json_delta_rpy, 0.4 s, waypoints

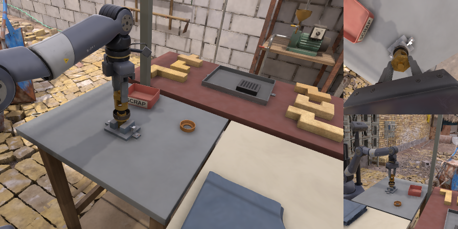R 519 293 144, 0 0 -100, 21 -98 0, 42. Base. Camera 390 -309 500, 39 72 -57, 91 -42 8

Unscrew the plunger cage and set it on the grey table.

{"arm": {"position": {"x": -27.7, "y": 39.2, "z": 28.5}, "rotation": {"roll": 0.0, "pitch": 0.1, "yaw": 0.0}, "grip": 0.28}, "base": {"forward": -0.1, "left": -0.2, "turn_left": 0.0}}
